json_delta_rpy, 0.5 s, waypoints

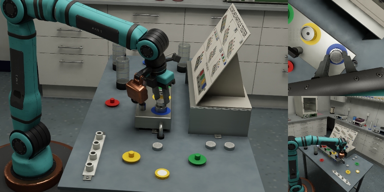R 642 147 109, 3 25 -97, 99 -14 0, 34. Base. Camera 1331 -956 753, -51 74 -44, 81 58 2

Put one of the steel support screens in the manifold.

{"arm": {"position": {"x": -0.2, "y": 0.0, "z": -12.3}, "grip": 0.23}, "base": {"forward": 0.0, "left": 0.1, "turn_left": 0.0}}
